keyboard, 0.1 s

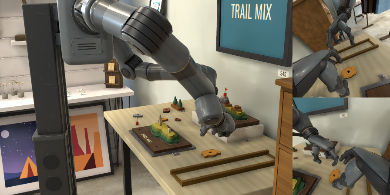R 222 447 1128, -23 74 63, 94 0 35, 64, tips 17 6 124, 27 86 125, 6 87 125, -13 41 66. L 225 479 1221, -20 98 -9, -49 -2 87, 36, tips 17 -10 113, 27 -83 115, 6 -44 75, -13 -40 67. Base. Camera 566, -1 27 96, 100 3 0

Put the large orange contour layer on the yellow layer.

L> d1 f19 s6 e1 l1
